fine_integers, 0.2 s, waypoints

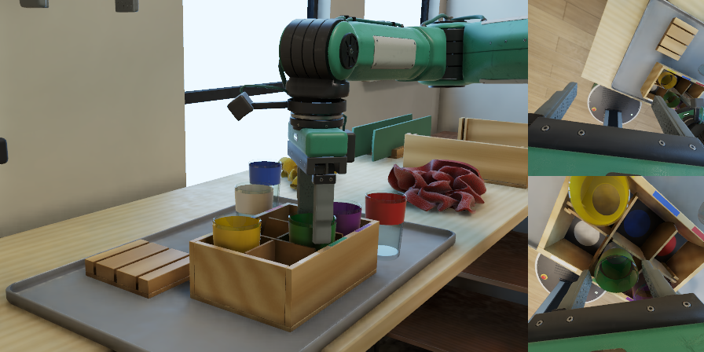R 476 -163 98, 0 0 -100, 53 -85 0, 74. L 602 92 355, 0 0 -100, 0 -100 0, 110. Base. Camera 255 534 331, 37 -90 -23, -92 -38 1
47573,-16266,9778,-30200,-8597,8,7397,60232,9184,35507,-31404,-12,37,11000,0,0,0

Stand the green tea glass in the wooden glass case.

47612,-16221,9893,-30197,-8600,43,7398,60222,9175,35518,-31396,-10,45,11000,0,6,1
